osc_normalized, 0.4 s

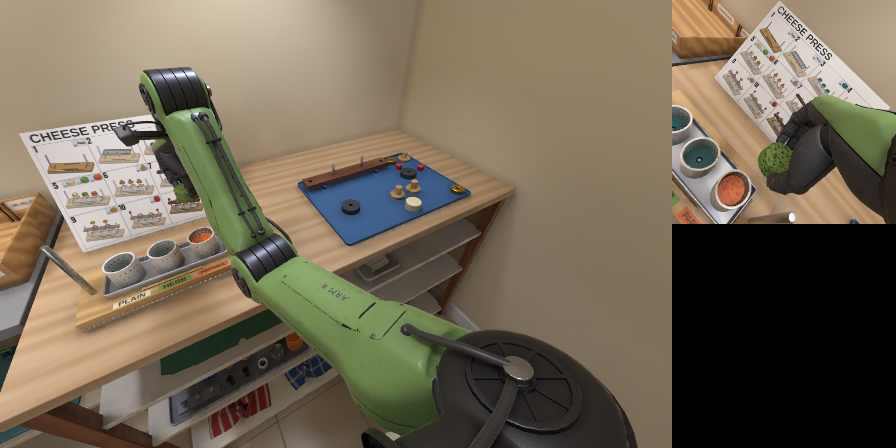R 672 -78 1058, 2 1 -100, 98 18 2, 39, tips 15 18 125, 23 72 126, 7 72 126, -10 41 61. Base. Head -38 41. Camera 117 -52 1352, 59 -46 -66, -61 -79 0

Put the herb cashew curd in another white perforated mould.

[-0.105, 0.491, -0.289, -0.016, 0.012, 0.385, 0.49, -0.006, 0.004, 0.003, 0.000, 0.000, 0.000, 0.000, 0.000, 0.000, 0.000, 0.000, 0.000, 0.000, 0.000, 0.000, 0.000, 0.000]
